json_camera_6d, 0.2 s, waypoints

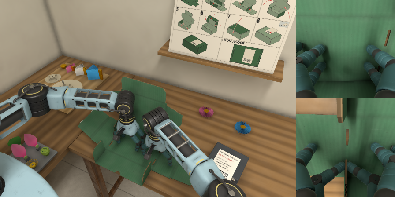R 40 219 858, 7 68 73, -90 -27 34, 93, tips 19 -58 132, 19 52 131, -19 7 125, -19 -7 125. L -76 180 910, 2 75 66, -89 -29 36, 70, tips 18 43 131, 19 -43 130, -19 -46 130, -19 44 131. Base. Camera 1509, -3 -75 -66
{"right": {"position": [0.040, 0.219, 0.858], "rotation": [-0.428, 0.678, -0.597, -0.901, -0.269, 0.341], "gripper": 0.093, "thumb": [0.019, -0.058, 0.132], "index": [0.019, 0.052, 0.131], "middle": [-0.019, 0.007, 0.125], "ring": [-0.019, -0.007, 0.125]}, "left": {"position": [-0.076, 0.180, 0.910], "rotation": [-0.461, 0.592, -0.661, -0.887, -0.291, 0.358], "gripper": 0.070, "thumb": [0.018, 0.043, 0.131], "index": [0.019, -0.043, 0.130], "middle": [-0.019, -0.046, 0.130], "ring": [-0.019, 0.044, 0.131]}, "base": [0.000, 0.000, 0.000]}

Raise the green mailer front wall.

{"right": {"position": [0.041, 0.228, 0.867], "rotation": [-0.427, 0.678, -0.598, -0.901, -0.269, 0.340], "gripper": 0.090, "thumb": [0.019, -0.055, 0.133], "index": [0.019, 0.052, 0.133], "middle": [-0.019, -0.006, 0.117], "ring": [-0.019, 0.006, 0.118]}, "left": {"position": [-0.081, 0.156, 0.888], "rotation": [-0.468, 0.593, -0.655, -0.883, -0.288, 0.371], "gripper": 0.072, "thumb": [0.019, 0.044, 0.131], "index": [0.019, -0.044, 0.131], "middle": [-0.019, -0.044, 0.131], "ring": [-0.019, 0.044, 0.131]}, "base": [0.000, 0.000, 0.000]}
